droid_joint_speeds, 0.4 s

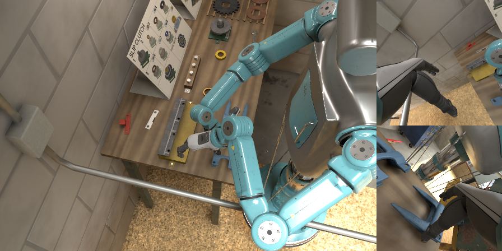R joints 49 3 -70 56 84 -88 -126, 355 12 917, 5 21 -98, -97 23 0, 96, tips 15 -12 123, 21 106 124, 4 106 125. L joints 67 38 -65 123 41 -97 70, 451 135 1170, 0 0 -100, -100 0 0, 96, tips 15 12 123, 21 -106 124, 4 -106 125. Torso joints 481. Base. Camera 420 629 2256, 6 -48 -88, -100 -3 -5

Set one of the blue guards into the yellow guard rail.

[-0.04, -0.12, -0.01, -0.34, -0.04, 0.09, -0.23, 0.00, 0.000, 0.000, 0.000, 0.000, 0.000, 0.000, 0.000, 0.000, 0.000, 0.00, 0.00, 0.00, 0.00, 0.00, 0.00, 0.00, 0.00, 0.000, 0.000, 0.000, 0.000, 0.000, 0.000, 0.000, 0.000, 0.000, 0.000, 0.000, 0.000, 0.000]
